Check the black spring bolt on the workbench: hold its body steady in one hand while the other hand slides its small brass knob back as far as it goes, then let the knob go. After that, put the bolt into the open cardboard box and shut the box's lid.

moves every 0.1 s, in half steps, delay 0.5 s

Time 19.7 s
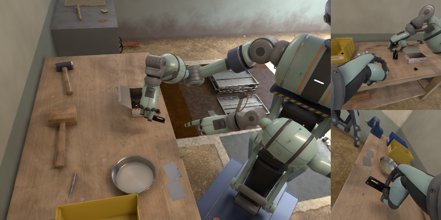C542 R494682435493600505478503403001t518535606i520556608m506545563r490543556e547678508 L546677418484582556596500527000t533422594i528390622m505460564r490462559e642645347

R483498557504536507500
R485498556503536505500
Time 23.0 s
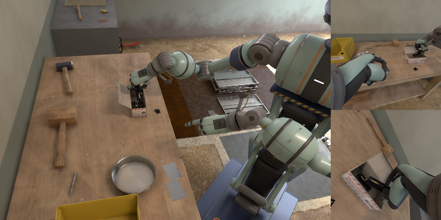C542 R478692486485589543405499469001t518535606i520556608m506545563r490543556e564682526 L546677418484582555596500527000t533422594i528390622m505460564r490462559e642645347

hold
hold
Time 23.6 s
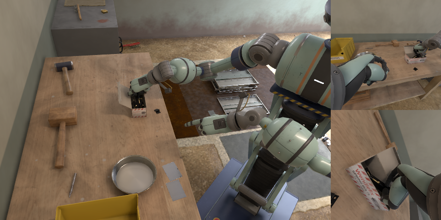C542 R477698486483588545405499467001t519535606i520556608m506545563r490543556e566684527 L546677418484582556596500527000t533422594i528390622m505460564r490462559e642645347

Rt500498500i500501500
Rt499496500i499506500m500499505r500498504
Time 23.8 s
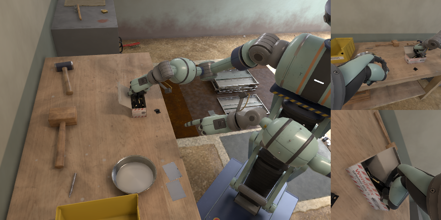C542 R477698486483588545405499467001t519535606i520556608m506545563r490543556e566684527 L546677418484582556596500527000t533422594i528390622m505460564r490462559e642645347

Rt499497500m500500506r500499505
Rt499499500i499505500m500500506r500499505
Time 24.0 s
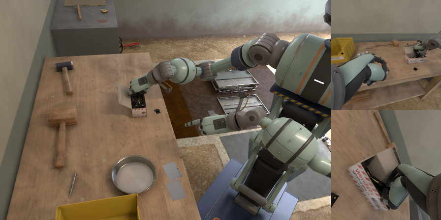C542 R477698486483588545405499467001t519534606i519556608m506545563r490543556e566684527 L546677418484582556596500527000t533422594i528390622m505460564r490462559e642645347

Ri499502500m500500506r500499506
Rm500499505
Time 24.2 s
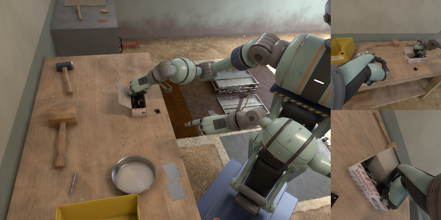C542 R477698486483588545405499467002t519534606i519556608m506545563r490543556e566684527 L546677418484582556596500527000t533422594i528390622m505460564r490462559e642645347

Rm500499504r500499504
hold
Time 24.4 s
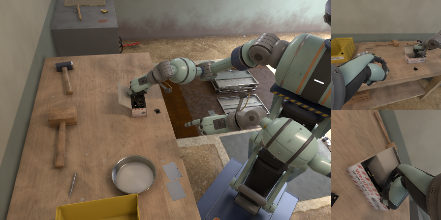C542 R477698486483588545405499467005t519532606i519559608m506545565r490542558e566684527 L546677418484582556596500527000t533422594i528390622m505460564r490462559e642645347

hold
R502498503m500500501
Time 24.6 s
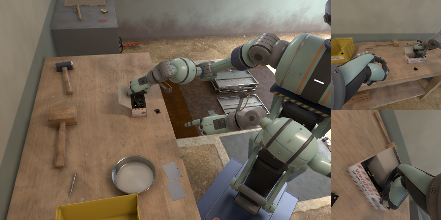C542 R477698486483588545405499467008t518531606i518562608m506545569r490542561e566684527 L546677418484582556596500527000t533422594i528390622m505460564r490462559e642645347

R502486503496502500500
R502468503489502502500
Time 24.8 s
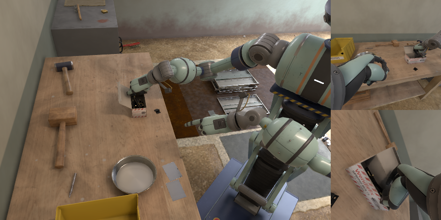C542 R477698486483588545405499467007t518532606i518563608m506544573r490540565e566684527 L546677418484582556596500527000t533422594i528390622m505460564r490462559e642645347

R503452498481504504500
R505444490474506507500
R504442479467506508500
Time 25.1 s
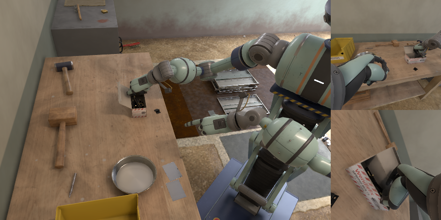C542 R477698486483588545405499467007t518532606i518563608m506544574r490540566e566684527 L546677418484582556596500527000t533422594i528390622m505460564r490462559e642645347

R502450468465506507500
R502460464468506505500
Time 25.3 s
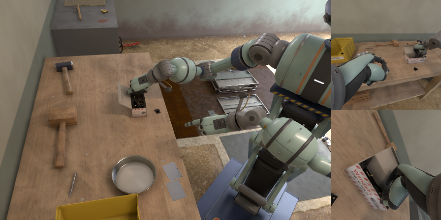C542 R477695486483589542405497468007t518532606i518563608m506544574r490540566e566684526 L546677418484582556596500527000t533422594i528390622m505460564r490462559e642645347

R504468467473506505500
R503478477480504505500
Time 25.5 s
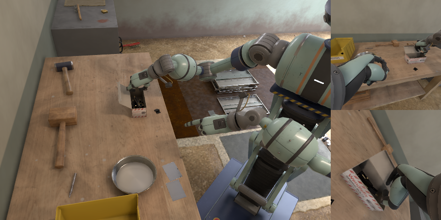C542 R478689485482592535405492471007t518532606i518563608m506544574r490540566e566685525 L546677418484582555596500527000t533422594i528390622m505460564r490462559e642645347

hold
hold
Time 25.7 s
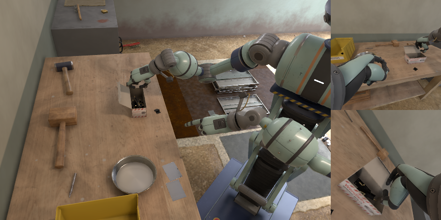C542 R478684481479595523404486475007t518532606i518563608m506544574r490540566e565686522 L546676418484582555596500527000t533422594i528390622m505460564r490462559e642645347

R502500503
hold
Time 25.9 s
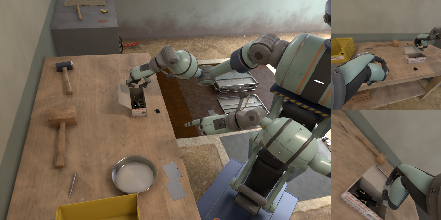C542 R477681477478597513404481478007t518532606i518563608m506544574r490540566e564687518 L546677418484582556596500527000t533422594i528390622m505460564r490462559e642645347

hold
hold
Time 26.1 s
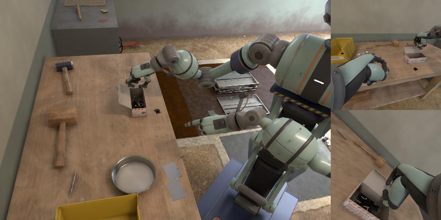C542 R477679475477597510404479480007t518532606i518563608m506544574r490540566e564688517 L546677418484582556596500527000t533422594i528390622m505460564r490462559e642645347

hold
R501500502
hold
